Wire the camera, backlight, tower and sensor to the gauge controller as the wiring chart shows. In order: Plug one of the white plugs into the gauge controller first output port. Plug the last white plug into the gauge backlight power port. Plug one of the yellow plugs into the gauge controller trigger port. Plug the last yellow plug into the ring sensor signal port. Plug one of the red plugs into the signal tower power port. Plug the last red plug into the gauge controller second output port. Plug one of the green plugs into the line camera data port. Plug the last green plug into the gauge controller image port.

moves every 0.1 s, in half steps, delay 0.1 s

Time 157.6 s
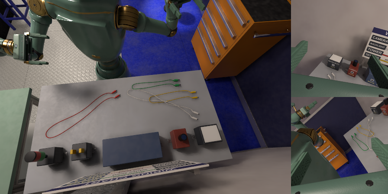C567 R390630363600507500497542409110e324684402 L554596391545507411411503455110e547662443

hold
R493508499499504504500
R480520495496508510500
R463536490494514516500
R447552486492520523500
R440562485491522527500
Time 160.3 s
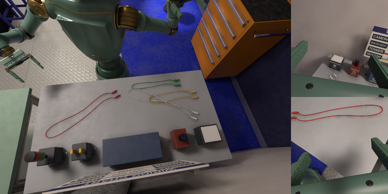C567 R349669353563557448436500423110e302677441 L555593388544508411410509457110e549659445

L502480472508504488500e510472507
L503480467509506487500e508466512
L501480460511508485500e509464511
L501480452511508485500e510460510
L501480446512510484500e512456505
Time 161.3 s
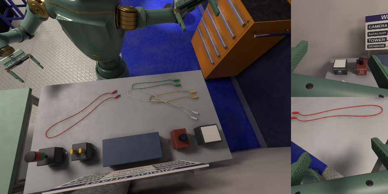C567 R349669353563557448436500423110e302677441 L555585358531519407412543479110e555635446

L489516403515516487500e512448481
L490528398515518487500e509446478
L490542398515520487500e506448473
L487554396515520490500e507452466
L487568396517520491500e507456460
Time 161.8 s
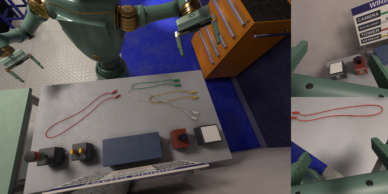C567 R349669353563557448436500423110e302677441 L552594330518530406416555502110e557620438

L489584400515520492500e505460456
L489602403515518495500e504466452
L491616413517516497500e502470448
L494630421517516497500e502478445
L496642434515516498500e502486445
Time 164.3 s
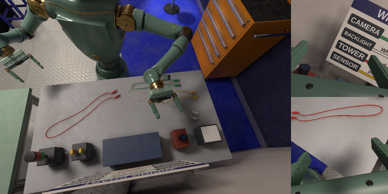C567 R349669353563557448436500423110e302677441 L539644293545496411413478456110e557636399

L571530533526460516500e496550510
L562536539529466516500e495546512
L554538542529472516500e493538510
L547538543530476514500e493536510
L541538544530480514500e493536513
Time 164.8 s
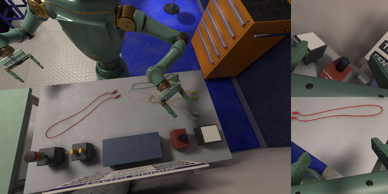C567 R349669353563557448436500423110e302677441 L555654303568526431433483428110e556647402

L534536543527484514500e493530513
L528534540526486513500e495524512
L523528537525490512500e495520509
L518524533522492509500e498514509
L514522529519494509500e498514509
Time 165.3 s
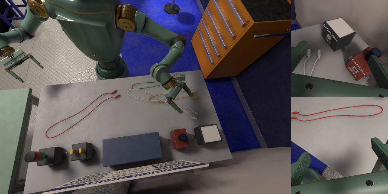C567 R349669353563557448436500423110e302677441 L562663313570548447443494418110e554653405

L512516525514496508500
L508514521513498507500
L505510515509498505500
L505504510506498503500
hold
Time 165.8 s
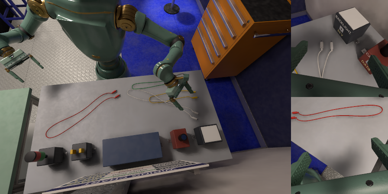C567 R349669353563557448436500423110e302677441 L564667318568557454445500417110e554655407

hold
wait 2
L515532492500500500460
L530564482500500500460
L537578477500500500460
L537578477499502501460
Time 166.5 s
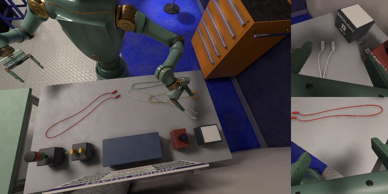C567 R349669353563557448436500423110e302677441 L569676315568557455445500417070e553656408

L535578477499502501463
L532572480
L521544486
L507516495
hold
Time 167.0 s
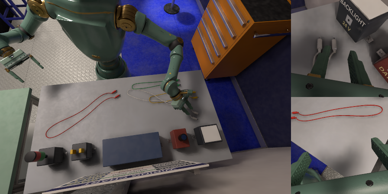C567 R349669353563557448436500423110e302677441 L576692310568558455445500417033e553658406

hold
L513506504500498500500
L527512509500496500500
L543520515500494500500
L552526518500492500500
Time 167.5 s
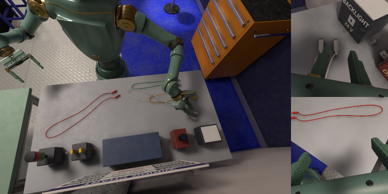C567 R349669353563557448436500423110e302677441 L580694311569558456446500416033e553657407

L550530516499492499500
L543534512499494499500
L530536506500496500500
L517532499
L508526497
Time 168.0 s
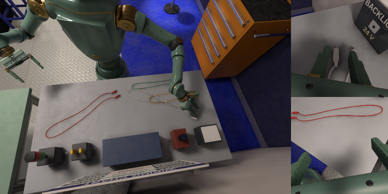C567 R349669353563557448436500423110e302677441 L591703314571557460451500413033e552659407

L503518497
L500514500
L496508502
L496504502
hold
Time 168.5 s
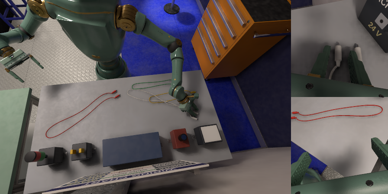C567 R349669353563557448436500423110e302677441 L592707314571557460451500413033e551661407

hold
hold
L503504500
L506508500
L506508500
hold
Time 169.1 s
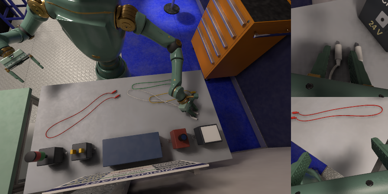C567 R349669353563557448436500423110e302677441 L592708314571557459451500413033e551661406

hold
L503506500500500500500
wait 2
L503502500
L503498500500500500467
hold
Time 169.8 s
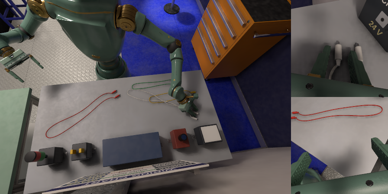C567 R349669353563557448436500423110e302677441 L592708314572557460451500413033e551661406

L503496500
hold
hold
hold
L500486500500506500500
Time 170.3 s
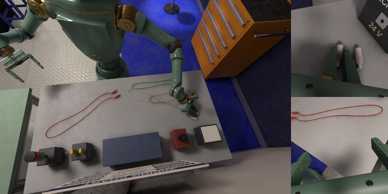C567 R349669353563557448436500423110e302677441 L592708313572557460451500413010e551661406

L496468499500512500500
L480450495499520501500e519462523
L460440493500526500500
L433448487500526500500
L412462484500522500500
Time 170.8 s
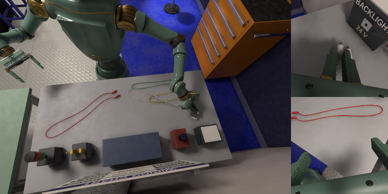C567 R349669353563557448436500423110e302677441 L586697312564557448437500422010e555653412

L402468483500520500500
L400470484500518500500
L397474484501518501500
L396478483501520501500
L396482483500520500500
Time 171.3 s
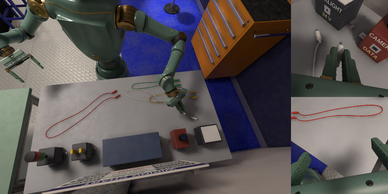C567 R349669353563557448436500423110e302677441 L559689308554557438424501435010e556650408

L396486483499520501500e494502468
L396490483499520501500e486526468
L395496481501520501500e476550467
L393500483500522500500e466562466
L393504483499522501500e459568468
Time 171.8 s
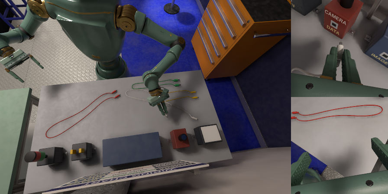C567 R349669353563557448436500423110e302677441 L532687303542558430414501449010e551658399

L393508483499520501500e455564466
L396510483499520501500e452556464
L399512480499522501500
L406518475500524500500
L429524462500526500500
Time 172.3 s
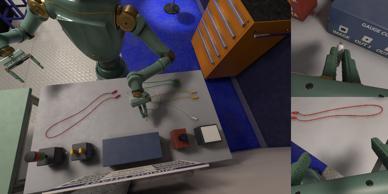C567 R349669353563557448436500423110e302677441 L504690298527558423406500467010e538673390

L456530451497526500500
L481526455499522501500
L497518468499516501500
L504508484
hold
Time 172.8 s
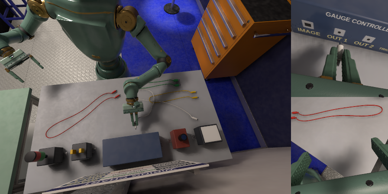C567 R349669353563557448436500423110e302677441 L495696288513557419401500485010e536672386

hold
hold
hold
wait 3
L509504484
L516508468
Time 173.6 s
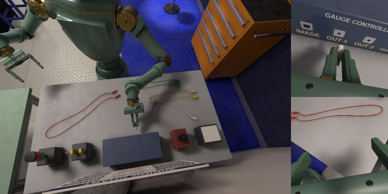C567 R349669353563557448436500423110e302677441 L496697287513557419401500485010e536672385

L512510470
L505508480
L504506487
L504506490
L502502489
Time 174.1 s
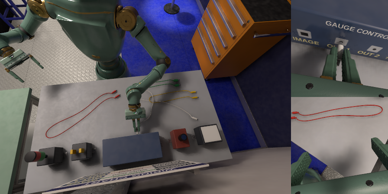C567 R349669353563557448436500423110e302677441 L498699281512557419401500485010e534672383

L502498489
L502498489
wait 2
L502500491
L504498487
L505498483
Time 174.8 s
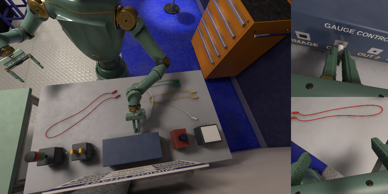C567 R349669353563557448436500423110e302677441 L498699280512558419401500485010e534672382

L505498480
hold
hold
L503500497
L500500503
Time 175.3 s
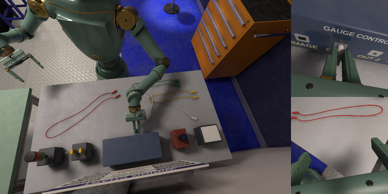C567 R349669353563557448436500423110e302677441 L498699279512558420401500485010e534672381

L502498504
L500498503
hold
hold
L500498503500500500507
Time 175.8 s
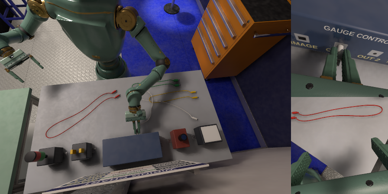C567 R349669353563557448436500423110e302677441 L498699279512557419401500485010e534672382

hold
L500498503500500500514
hold
L502498504500500500508
L500488511500496500500
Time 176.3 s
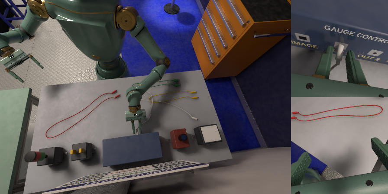C567 R349669353563557448436500423110e302677441 L498699279512557419401500485032e534672382

L500474524500490500500
L509458541500482500500
L523448551500476500500
L553454549501472499500e516496521
L585468541501470499500e528486529
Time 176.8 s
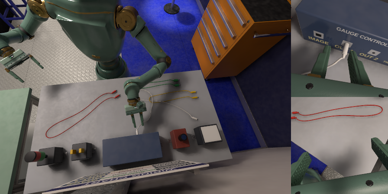C567 R349669353563557448436500423110e302677441 L504689290526557422405500469032e537672385

L605482534500470500500
L613490531500470500500
L614498530501470499500
L614504530501468499500
L614512530501466501500
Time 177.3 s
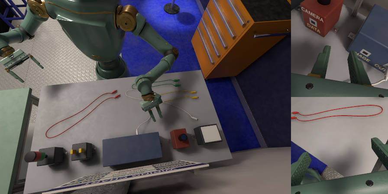C567 R349669353563557448436500423110e302677441 L533686298546557432417500444032e548662395

L613518531501464501500e519480526
L613522531501464499500
L610524531501464499500
L610526531500462500500
L605528531500464500500
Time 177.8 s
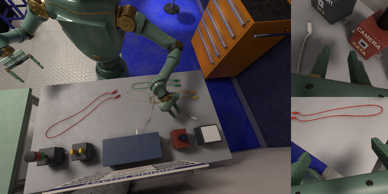C567 R349669353563557448436500423110e302677441 L562692305565558450439500420032e552657401

L585524526501470499500
L562518519501478499500
L532510510
L510504504500496500500
hold
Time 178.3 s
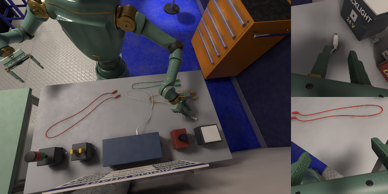C567 R349669353563557448436500423110e302677441 L576697309572558462453500412032e551658401

hold
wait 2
L524510492500502500500
L545524484500504500500
L552530482499504499500
L546530483
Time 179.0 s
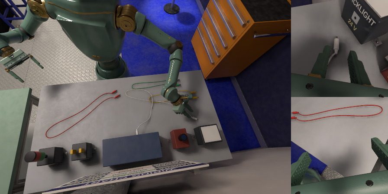C567 R349669353563557448436500423110e302677441 L582700307572558461452500412032e551658400

L535530486
L522530491500502500500
L511528494
L503520497
L499512501
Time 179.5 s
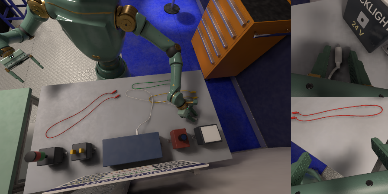C567 R349669353563557448436500423110e302677441 L589708304572557460451501413032e549662397

hold
hold
L499502501
L500498500500500503468
hold
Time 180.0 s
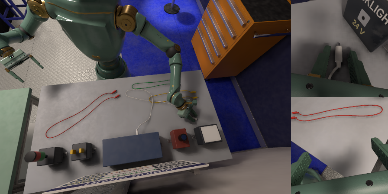C567 R349669353563557448436500423110e302677441 L589708304572557460451501413014e549661397

hold
hold
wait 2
L499484507497500500500
L498466511493500499500
L498448514486500495500
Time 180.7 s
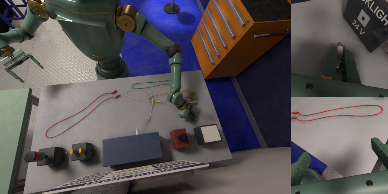C567 R349669353563557448436500423110e302677441 L589706305572556459451499413010e551659399

L499436513477500492500e522464532
L499446504471502493500e515478531
L500464497468506490500
L506472497468510484500
L510474501471516481500
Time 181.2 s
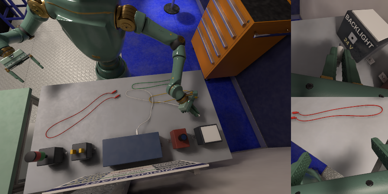C567 R349669353563557448436500423110e302677441 L589693306573539445447482417010e555654407

L512476505478522480500
L514478508485526478500
L519484506491528478500
L521488506493530478500
L519494506498532482500
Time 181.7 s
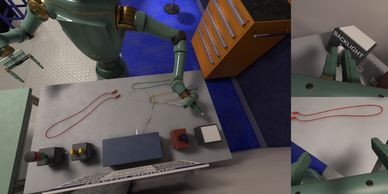C567 R349669353563557448436500423110e302677441 L592687307563516424426482435010e556651417

L517498508501534484500
L516502506505532488500
L514508508508530491500e498506517
L510512507513526495500e496508513
L509516505517522497500e495512509
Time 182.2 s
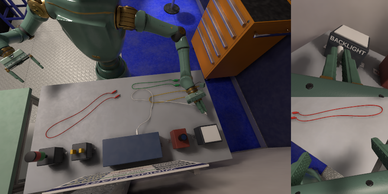C567 R349669353563557448436500423110e302677441 L597689308540514410409494459010e556652423

L506516503523520499500
L503516503528518502500
L497510503531518504500
L495504506533518506500
L492500509534516507500
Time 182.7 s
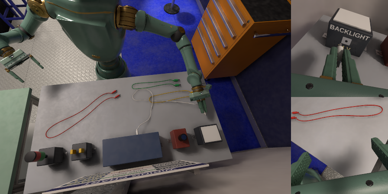C567 R349669353563557448436500423110e302677441 L597692309524536410403500474010e556650422

L489500506533516506500
L492514482526512505500
L500526459516508504500
L504524455
L506516467503500500500
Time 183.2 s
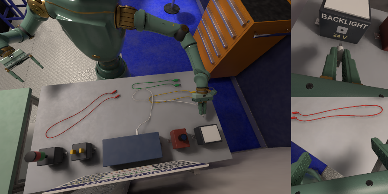C567 R349669353563557448436500423110e302677441 L596696305512557419401500485010e558643410

L505506486
L501500496
hold
L500500500
hold
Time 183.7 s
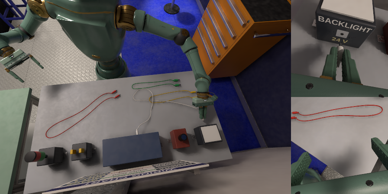C567 R349669353563557448436500423110e302677441 L597698302513557419401500485010e557643407

hold
L502498486
L503496473
L503496473
L502504480
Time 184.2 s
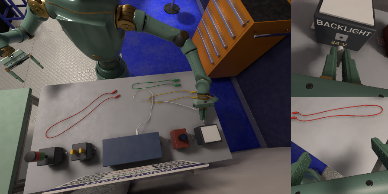C567 R349669353563557448436500423110e302677441 L597697298513557419401500485010e556645402

L502508486
L501506487
L501502487
L501500487
L500500489
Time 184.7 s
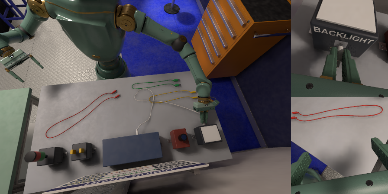C567 R349669353563557448436500423110e302677441 L598698295513558419401500485010e554648398

hold
hold
L500500492
L501500490
L502500486
